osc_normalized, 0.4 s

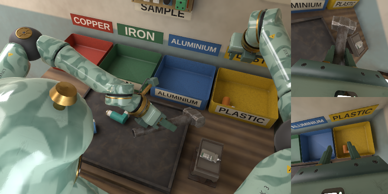R 734 -222 247, 51 8 -86, 17 -99 1, 49. L 463 -88 119, 30 -65 -70, -55 -72 43, 30. Base. Camera 86 -189 711, 58 29 -76, 45 -89 0

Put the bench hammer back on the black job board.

[0.000, 0.000, 0.000, 0.000, 0.000, 0.000, 0.12, 0.004, 0.014, -0.097, 0.157, -0.106, 0.415, 1.00, 0.000, 0.000, 0.000]
